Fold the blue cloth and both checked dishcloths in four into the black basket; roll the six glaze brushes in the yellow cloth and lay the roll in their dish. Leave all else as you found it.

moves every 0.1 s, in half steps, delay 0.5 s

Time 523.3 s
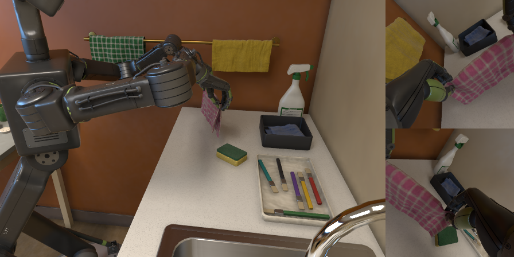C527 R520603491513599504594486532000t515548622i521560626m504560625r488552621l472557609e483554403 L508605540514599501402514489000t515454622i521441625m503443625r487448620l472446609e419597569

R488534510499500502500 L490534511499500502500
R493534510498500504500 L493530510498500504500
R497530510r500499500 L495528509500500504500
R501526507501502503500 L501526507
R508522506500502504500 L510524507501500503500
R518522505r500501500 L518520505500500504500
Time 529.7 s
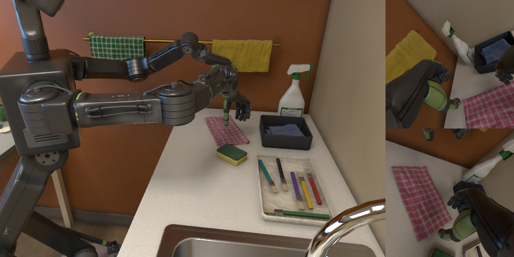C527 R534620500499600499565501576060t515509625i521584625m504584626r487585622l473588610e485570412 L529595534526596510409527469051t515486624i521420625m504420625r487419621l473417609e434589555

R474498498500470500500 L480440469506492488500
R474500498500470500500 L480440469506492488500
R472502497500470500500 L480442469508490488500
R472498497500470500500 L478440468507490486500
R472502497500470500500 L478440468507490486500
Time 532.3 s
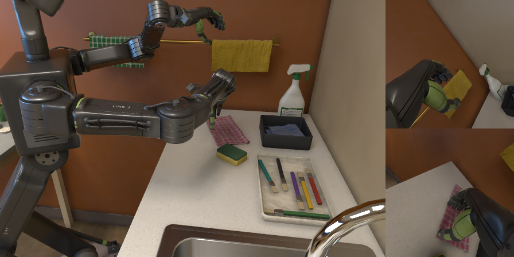C527 R513622498501600500483500599060t515509625i521584625m504584626r487585622l473588610e486578408 L516545509554574539439567457051t515486624i521420625m504420625r487419621l473417609e444564538

B516507506
hold
hold
hold
hold
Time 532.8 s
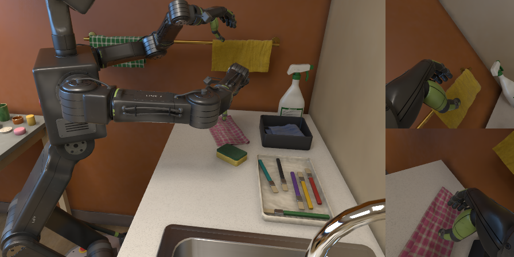C527 R527623521499600500479500598060t515509625i521584625m504584626r487585622l473588610e501578427 L530546532552575541441566453051t515486624i521420625m504420625r487419621l473417609e454564554

hold
hold
hold
hold
L491494495501500498500
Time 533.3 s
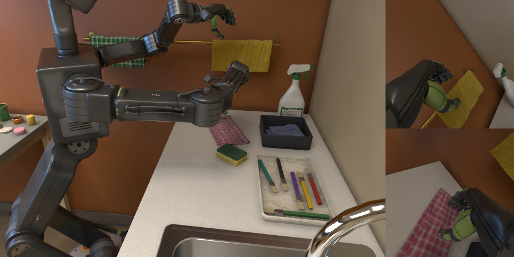C527 R526621521500600501478499598060t515509625i521584625m504584626r487585622l473588610e505578429 L528544531552574542442567454051t515486624i521420625m504420625r487419621l473417609e456563558

hold
R499506502t500501500i500499500m500499500r500499500l499501499
R504524505500502500500
R507536504l500500499
R507538504500502500500l500498500
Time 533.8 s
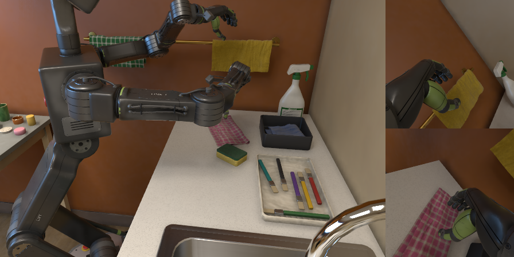C527 R527622522500600500478500598060t515509625i521584625m504584626r487585622l473588610e505578430 L529545533552575542442567453051t515486624i521420625m504420625r487419621l473417609e456564558

R507538504500504500500
R505538503
R506530501499502497500
R502514501
hold
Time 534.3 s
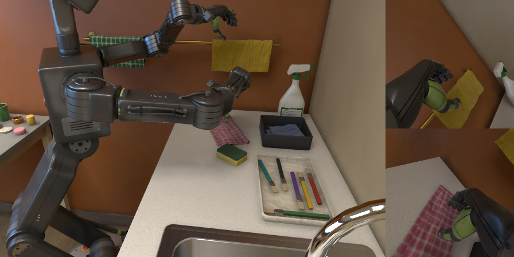C527 R529628523500600500479500598058t515510625i521583625m504583626r487584622l472587609e505581431 L530545533552574542442567453051t515486624i521420625m504420625r487419621l473417609e456564558

hold
hold
R497504501
R497512501
R497516501
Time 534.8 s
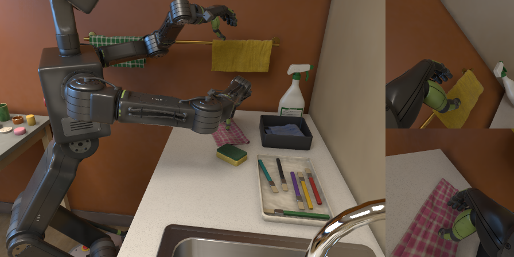C527 R530636523500600500481500598058t515510625i521583625m504583626r487584622l472586609e504585433 L530545533552574542442567453051t515486624i521420625m504420625r487419621l473417609e456564558

R498514499
R496514500
R496514500
R497512501
R497508501
hold
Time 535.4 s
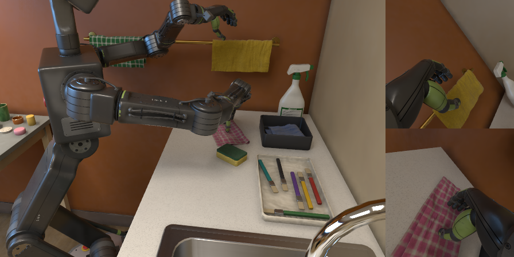C527 R531639523500600500481500598058t515510625i521583625m504583626r487584622l472586609e504587433 L530545533552574542442567453051t515486624i521420625m504420625r487419621l473417609e456564558

Rm500501500
Rt500501500
hold
hold
Rt500502500
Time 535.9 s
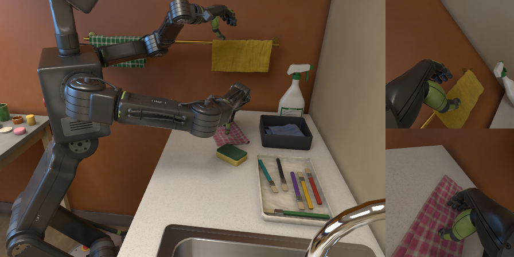C527 R530641523501600500481500598058t515509625i521583625m504583625r487584622l472586609e503588433 L529545533552574542442567454051t515486624i521420625m504420625r487419621l473417609e456564558

hold
Rm500502501
Ri500501500
hold
Rt500504500i500499501m500499501r500498500l500498500
Rt500510499i500495500m500498500r500493500l500494500
Rt501520497i500489499m500495499
Rt502525496i499486498m500492499r500494500l500495500
Rt501515498r500495500l500495500
Rt500504500i500493500m500494500r500493500l500492500 L497498501
Rt499498501m500495500r500493500l500493500
Rt499495502i500500501m500498501r500497500l500497500
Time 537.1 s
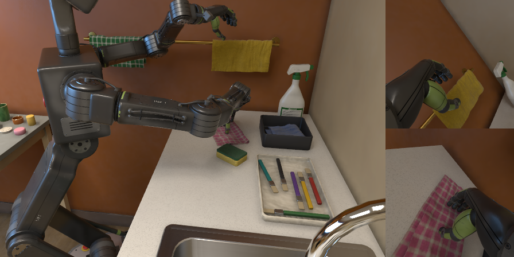C527 R530641524501600500481500598051t515515624i521581626m504582625r487580622l472582609e503588433 L529545533552574542442567453051t515486624i521420625m504420625r487419621l473417609e456564558

Rt499490502i500505501m500502501r500503500l500503500
R498506496t499486502i500508501m500505501r500507500l500507500
Rt499487502i501508501m500505501r500506500
Rt500488501i501507501m500505501l500504500
Rt500490500i501505500
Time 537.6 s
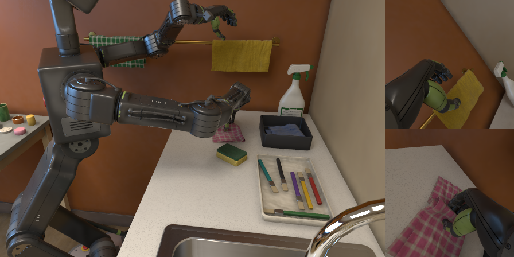C527 R530641524501600501481499598023t516532622i521569624m504572624r487570622l472572609e503589433 L529545533552574542442567453051t515486624i521420625m504420625r487419621l473417609e456564558

Ri500504500m499502500
Rt500499500i500501500r500497500l500497500
R497506498t501511500i500495500m500498500r500494500l500494500
Rt502524496i500488498m500494499
Rt503534491i499483496m500491498
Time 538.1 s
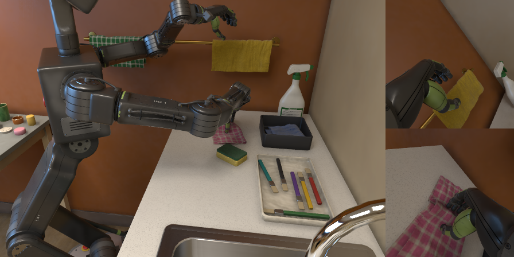C527 R530641523501600500481500598043t515518624i521576626m504577625r487577622l472579609e503588433 L529545533552574542442567453051t515486624i521420625m504420625r487419621l473417609e456564558

Rt503528491i499485496m500491498r500497500l500497500
R497504498t501512497i500492499m500494500r500495500l500495500
R497504498t499496503i500498501r500494500l500493500
Rt499492504i500500501r500495500l500494500
R497506498t499492503i500500501m500499501r500495500l500495500
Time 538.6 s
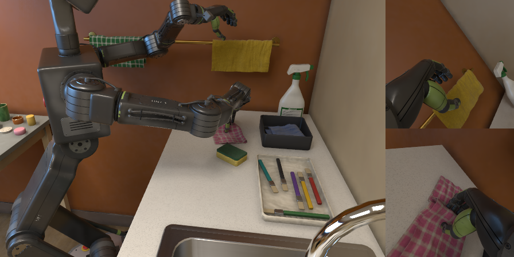C527 R530641523501600500481500598026t516530622i521569624m504573624r487572622l472574609e503588433 L530545533552574542442567453051t515486624i521420625m504420625r487419621l473417609e456564558

Rt499493503i500502502
R497508498t499494502m500500501l500498500
Rt499494502i500504501m500501501r500501500l500501500
Rt499490502i501507501m500503501r500505500l500505500
Rt499488502i501510501m500505501r500508500l500508500
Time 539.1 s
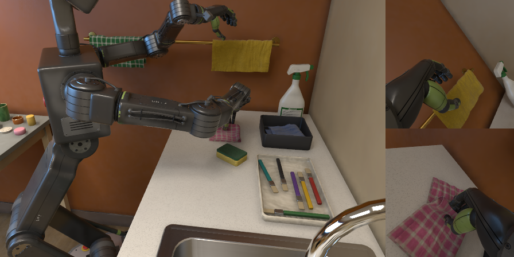C527 R530642523501600501481500598007t516541621i520561623m504566623r487565622l472566609e503589433 L529545533552574542442567453051t515486624i521420625m504420625r487419621l473417609e456564558

R498508496t499487502r500507500l500507500
Rt500488501i500508501m500504501
R497508498t500489501i500506501m500503501
R497508498t500491501m500503501
Rt500498501i500500501m500500501r500498500l500498500
R497506498t501511499i500496500m500498500r500495500l500495500
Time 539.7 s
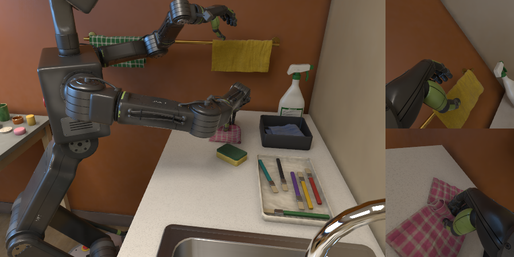C527 R530641524501600501481499598018t515533623i521564624m504567624r487567622l473569609e503589433 L529545533552574542442567453051t515486624i521420625m504420625r487419621l473417609e456564558

Rt502524494i500489498m500494499
Rt504534488i499484495m500491497r500496500l500496500
Rt503525490i499486496m500491498r500496500l500496500
R497504498t501510496i500492498r500496500l500496500
Rt500505499i500494499r500496500l500496500
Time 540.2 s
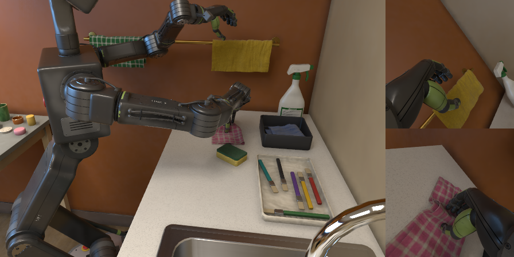C527 R530641523501600500481500598032t515522624i521570625m504570625r487570622l473572609e503589433 L529545533552574542442567453051t515486624i521420625m504420625r487419621l473417609e456564558

R497506498t500500501i500496500m500498501r500496500l500496500
Rt500499501i500497499m500498500
Rt499497502i500498500m500499500r500499500l500499500
R498508496t499488504i500501501m500500501r500502500l500502500
Rt499496502m500501501r500499500l500499500
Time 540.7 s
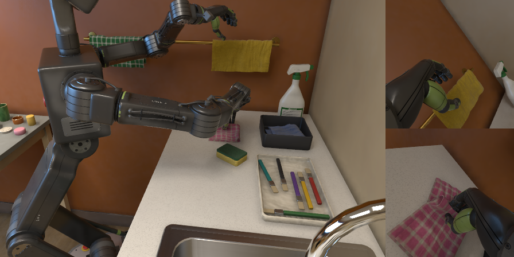C527 R530641523501600500481500598001t517546619i520560623m504562623r487563622l473565609e503589433 L530545533552574542442567453051t515486624i521420625m504420625r487419621l473417609e456564558

R498508496t500506498i500497499m500499500r500498500l500498500
Rt501512496i500495498m500497499r500497500l500497500
Rt501511496
Rt503519492i500491497m500495499
Rt503523489i499488496m501494498
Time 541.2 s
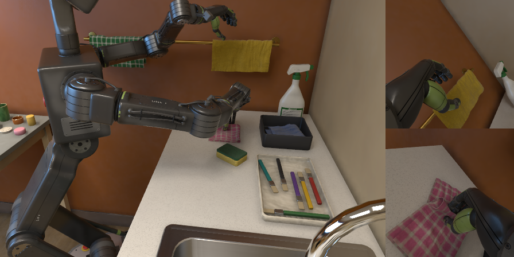C527 R530641524501600501481499598006t516538623i521559624m504560624r487560622l473562609e503589433 L529545533552574542442567453051t515486624i521420625m504420625r487419621l473417609e456564558

Rr500499500l500499500
Rt503523488i499486495m501493498
R498506499t504524488r500498500l500498500
Ri500485495m500492498
Rm500492497r500498500
Rt504525487i500484494l500499500
R498508496m500492497r500498500l500498500
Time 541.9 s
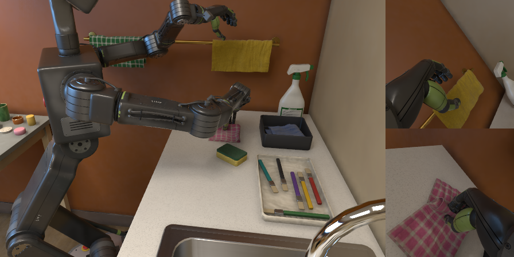C527 R530641523501600501481499598000t515543622i520558624m505559624r487557622l473559609e503589433 L529545533552574542442567453051t515486624i521420625m504420625r487419621l473417609e456564558

hold
Rt503526487
hold
R498496499500500500500
R497484498499502502500
R497472498497504501500t503526486m500491496
R498460496497504501500i498483493
R497454494498504499500
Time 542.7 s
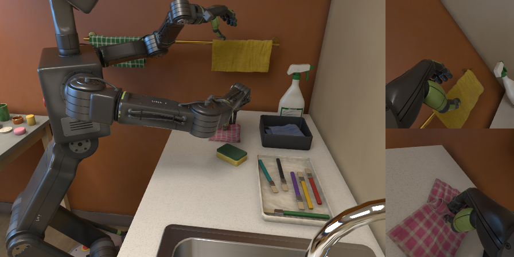C527 R531641524501600501481499598000t516543622i522558624m504557624r487554622l473555609e503589433 L529545533552574542442567453051t515486624i521420625m504420625r487419621l473417609e456564558

R500454493500506500500
R501456491500506500500
R503456488500512500500
R504456486500518500500
R507456481500522500500e502468473
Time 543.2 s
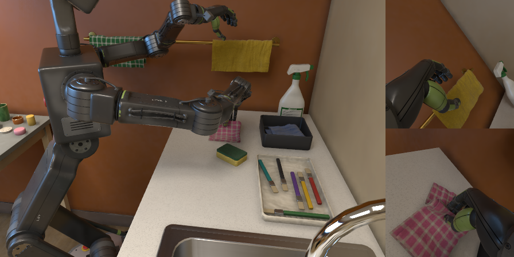C527 R531635523500600499484500599000t516543622i521559625m504557624r487554622l473555609e504586433 L530545533552574542442567453051t515486624i521420625m504420625r487419621l473417609e456564558

R512456477498522499500
R513456475498522499500
R513462475500522500500
R515468479500522500500
R515472483499522502500
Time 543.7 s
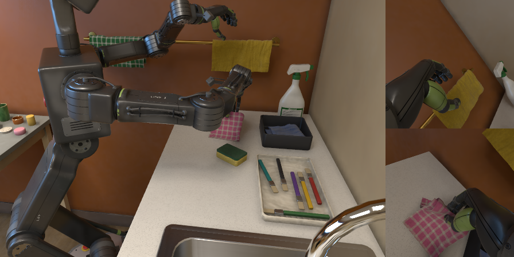C527 R532623519500600500495500600000t515543622i521559625m504557624r487554622l473555609e505580428 L530545533552574542442567453051t515486624i521420625m504420625r487419621l473417609e456564558

R513478487500524500500
R512484491498526499500
R510488494498526499500
R510486494500528500500
R510488494500528500500
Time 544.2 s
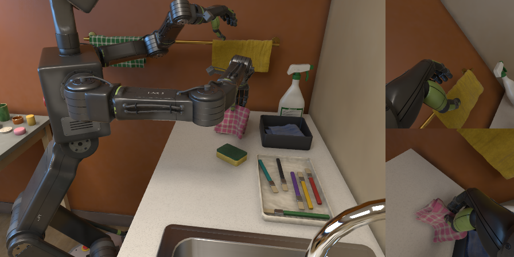C527 R536613513500600499517501599000t515543622i521559625m504557625r487554622l473555609e505573420 L530545533552574542442567454051t515486624i521420625m504420625r487419621l473417609e456564558

R510488494499528497500t504526486e498482499
R512488495499528497500e500482504
R511490497500528500500e498484503
R508492498500528500500e500490507
R509494496498528499500e501494510
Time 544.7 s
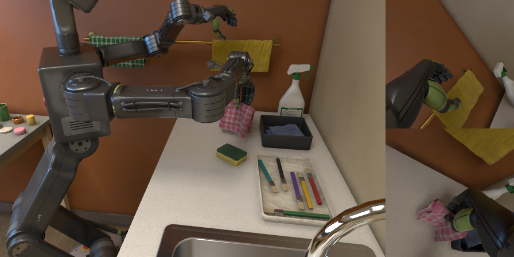C527 R540610510499600499541501591000t515543622i521558625m504557625r487554622l473555609e504569418 L530545533552574542442567453051t515486624i521420625m504420625r487419621l473417609e456564558

R511492497498526499500e500490512
R510496499500526500500
R507496500500528500500
R507494500499528497500
R507496500499528497500
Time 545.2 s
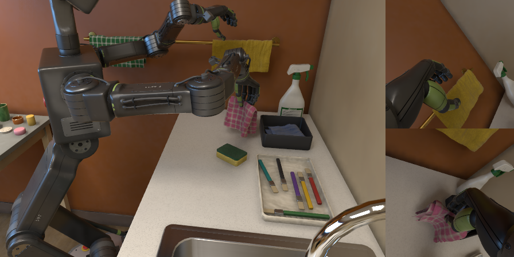C527 R544608509500600499564501577000t515543622i521558625m504557625r487554622l473555609e504565418 L530545533552574542442567453051t515486624i521420625m504420625r487419621l473417609e456564558

R509498501501528498500
R508498502500528496500
R507498504500528496500
R507498504501528498500
R507498504501528498500
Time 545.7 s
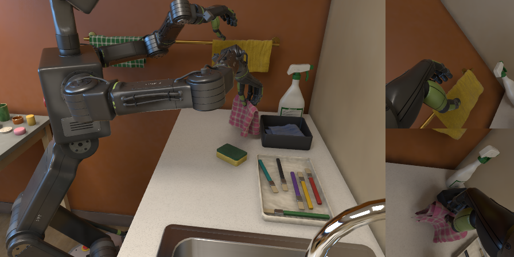C527 R548607508500600499582500558000t514544622i521558625m504557625r487554622l473555609e504563420 L530545533552574542442567453051t515486624i521420625m504420625r487419621l473417609e456564558

R508498502499526497500e498488527
R507498504499526497500e498488531
R506496506500528496500
R505498508500526496500
R502498504501516498500
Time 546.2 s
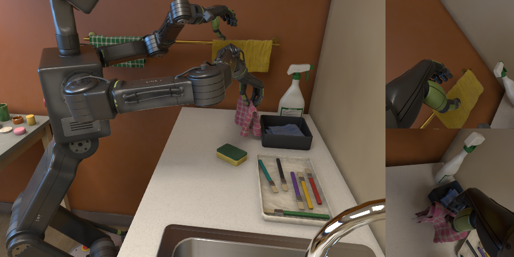C527 R551607509502600500594498534000t514544622i521558625m504558625r487554622l473555609e504562425 L530545533552574542442567453051t515486624i521420625m504420625r487419621l473417609e456564558

R499498502500506500500
hold
hold
hold
hold
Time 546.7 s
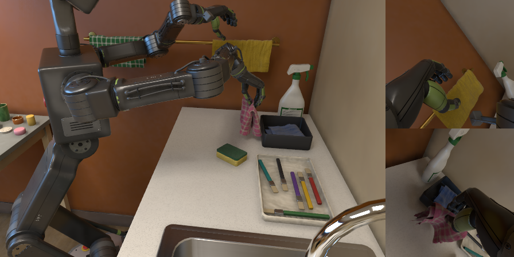C527 R553607510505600500599495510000t514544622i521558625m504558625r487554622l473555609e504560433 L530545533552574542442567453051t515486624i521420625m504420625r487419621l473417609e456564558

R512502500499504497500
R526506499500508496500
R530510501501510494500
R531508499501512494500
R531508499500510493500
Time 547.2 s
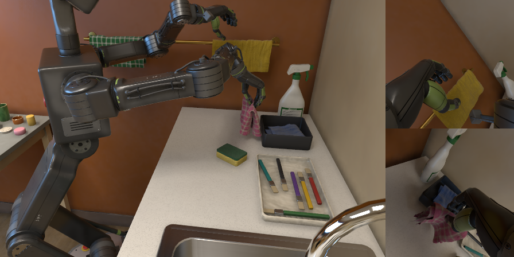C527 R553607510505600500600495508000t514544622i521558625m504558625r487554622l473555609e504560433 L530545533552574542442567453051t515486624i521420625m504420625r487419621l473417609e456564558

R531510499500510493500m501491496
R529512498501510494500
R527510497501510494500
R528512496500506493500
R525514496500502493500
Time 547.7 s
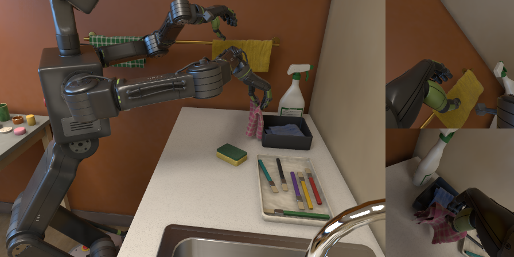C527 R560609510509600500600491501000t514544622i521558625m503558625r487554622l473555609e504562437 L530545533552574542442567453051t515486624i521420625m504420625r487419621l473417609e456564558

R525516496500500493500
R525516496500500493500
R524518495500500493500
R525518496500500493500
R525516496500500493500
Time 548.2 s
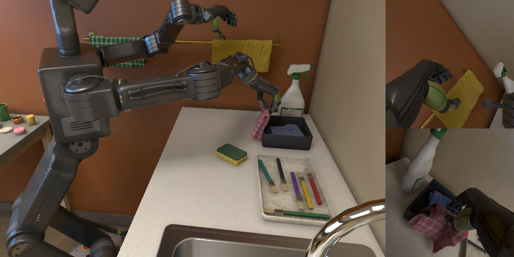C527 R570613509515599499599485493000t514544622i521558625m504558625r487554622l473555609e503565442 L530545533552574542442567453051t515486624i521420625m504420625r487419621l473417609e456564558

R525514496500500493500
R529512494500500493500
R529512494500500493500
R528510496500500493500
R531506495500500493500
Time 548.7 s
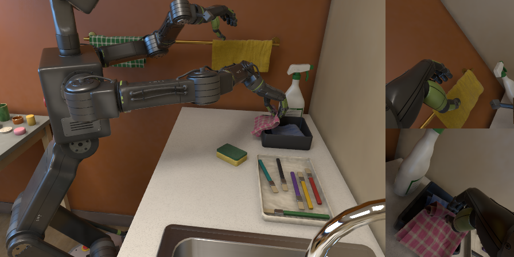C527 R579619508521598498597479493000t514544622i521558625m504558625r487554622l473555609e503569444 L530545533552574542442567453051t515486624i521420625m504420625r487419621l473417609e456564558

R531508495500500493500
R529510494
R524512495500500496500
R518518497500500493500
R514524496500500493500
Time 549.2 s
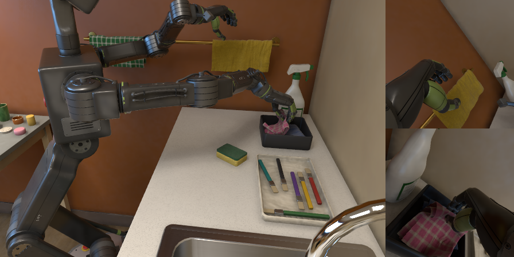C527 R588622507527596498596473493000t514544622i521558625m504558625r487554622l473555609e502574449 L530545533552574542442567453051t515486624i521420625m504420625r487419621l473417609e456564558

R509528496500500493500
R502516497e470526550
Re484512530
hold
hold
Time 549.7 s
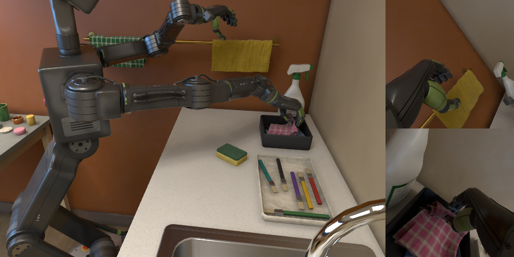C527 R596627506532595498595468493000t514544622i521558625m504558625r487554622l473555609e499579458 L530545533552574542442567453051t515486624i521420625m504420625r487419621l473417609e456564558

R493496496
hold
R494496494499500497500t505522489i499485495m500492497r500501500l499501500
R498494496500500496500t503507496i500495497m500499498r500506500l499506500
R499492495500502493500t502489502i500505500m500507500r500508499l501508500e501502494
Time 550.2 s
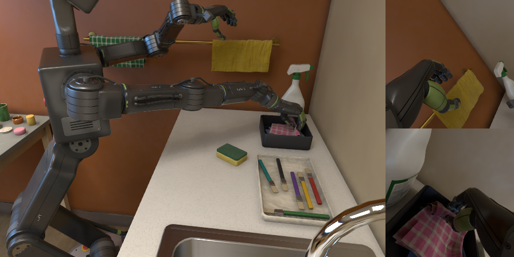C527 R598630506534594497594466493000t514544622i521558625m504558625r487554622l473555609e494584467 L529545533552574542442567453051t515486624i521420625m504420625r487419621l473417609e456564558

R499492495501502491500t501483502i500509500m500509500r500511500l500510500e506504494
R501492494500500493500t501481503i500510501m500509501r500509500l500508500e497504501
R500494496500500493500t500490501i500506501m500504500l499506500e493506512
R500494496500500493500i500501500e494506510
R499494495e497502501
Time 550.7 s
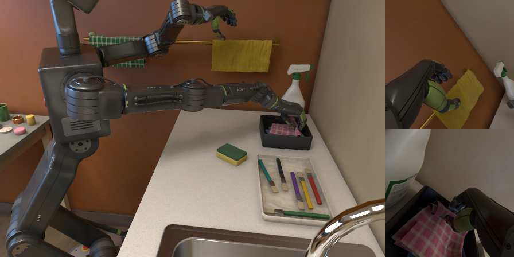C527 R598630506535593497593464494000t514543622i521558625m504558625r487555622l472557609e494584466 L530545533552574542442567453051t515486624i521420625m504420625r487419621l473417609e456564558

R497494494500500496500i500499500l500501500e501504498
R493494496499500497500t500501500e501504498
hold
hold
R493498496
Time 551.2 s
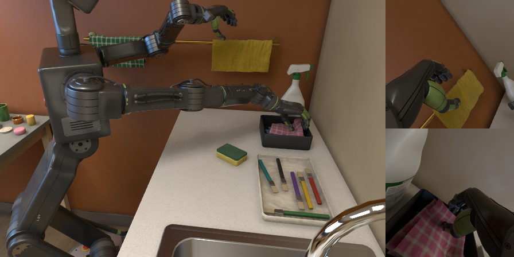C527 R601629505542591497590458493027t515526624i521568625m504568625r487567622l472569609e494585466 L530545533552574542442567453051t515486624i521420625m504420625r487419621l473417609e456564558

hold
hold
hold
R500474496500498493500t500497500i500503500m500502500r500503500l500503500e514494480
R509454493499498486500t500493500i500507500m500506500r500507500l500506500e520486466
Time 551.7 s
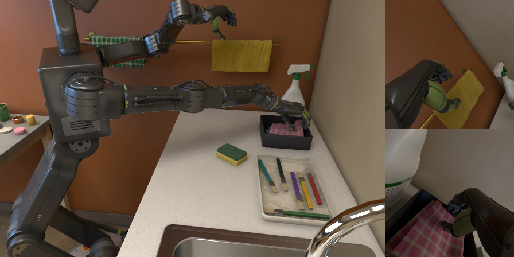C527 R601628505543590497590457493026t515527624i521567625m504568625r487568622l472570609e494585466 L530545533552574542442567453051t515486624i521420625m504420625r487419621l473417609e456564558

R507448492500496484500t500490500i500510500m500510500r500510500l500510500
R499456495500494488500
R495454492501492494500l500504500
R490456494501490498500
R483458493500488500500
R479460492499488502500
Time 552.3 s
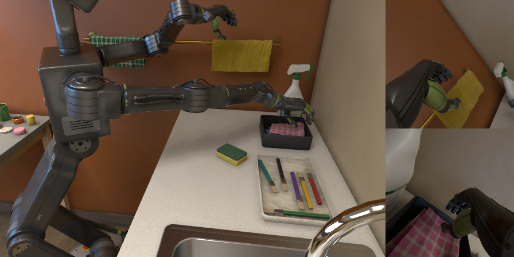C527 R603623505549587497587451494034t515522624i521572625m504572625r487572622l472574609e496583461 L530545533552574542442567453051t515486624i521420625m504420625r487419621l473417609e456564558

R475460487499488502500e512470449
R469462489501488503500
R464462486501488503500
R458466485499488502500
R451466485500488500500
